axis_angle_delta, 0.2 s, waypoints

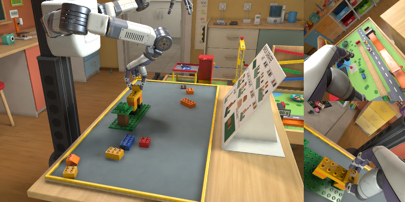R 469 -318 111, 0 0 -100, -100 3 0, 25, tips 15 27 124, 23 67 125, 7 67 125, -10 43 56, -22 42 51. L 538 301 337, 0 0 -100, -100 0 0, 96, tips 15 12 123, 21 -106 124, 4 -106 125, -13 -107 122, -28 -104 102. Camera 807 -1339 517, -24 88 -40, 97 25 -1

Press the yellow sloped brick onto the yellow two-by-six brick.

right position: 0.0 0.0 -0.2; gripper: 1.1; thumb: 0.3 3.2 -1.2; index: -0.2 -1.8 -0.6; middle: -0.1 -1.7 -0.7; ring: 0.0 0.0 0.0; little: 0.0 0.0 0.0
left position: 0.0 0.0 0.0
